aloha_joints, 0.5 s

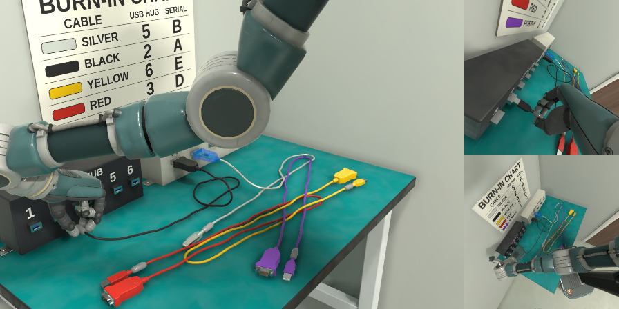R joints 27 7 4 51 -33 -100 126, 483 -364 58, 0 -13 -99, -66 -74 10, 8, tips 15 35 125, 24 58 126, 6 58 125, -10 43 56, -22 42 51. Torso joints 915. Base. Camera 260 335 486, -5 -92 -40, -100 5 0
[0.474, 0.118, 0.066, 0.885, -0.583, -1.741, 2.205, 0.09, 0.015, 0.035, 0.125, 0.024, 0.058, 0.126, 0.006, 0.058, 0.125, -0.010, 0.043, 0.056, -0.022, 0.042, 0.051, 0.915, 0.000, 0.000, 0.000]

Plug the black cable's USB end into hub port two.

[0.498, 0.125, 0.068, 0.848, -0.582, -1.725, 2.208, 0.00, 0.019, 0.054, 0.118, 0.022, 0.049, 0.123, 0.005, 0.048, 0.120, -0.011, 0.043, 0.056, -0.021, 0.041, 0.051, 0.915, 0.000, 0.000, 0.000]
